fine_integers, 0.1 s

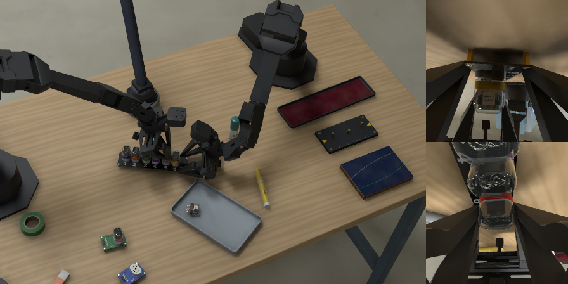R 215 -39 48, 32 37 -87, -79 61 -3, 29. L 243 -13 17, -48 -65 -59, 80 -59 0, 49. Camera 1204 -659 1577, -49 38 -78, 54 84 7
21493,-3917,4849,-11836,23808,2772,2884,24318,-1263,1729,22233,11225,-11224,4915

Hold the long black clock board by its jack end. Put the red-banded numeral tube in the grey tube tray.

21554,-3436,6407,-11527,23692,3003,2946,24323,-1271,1748,22229,11230,-11221,4443
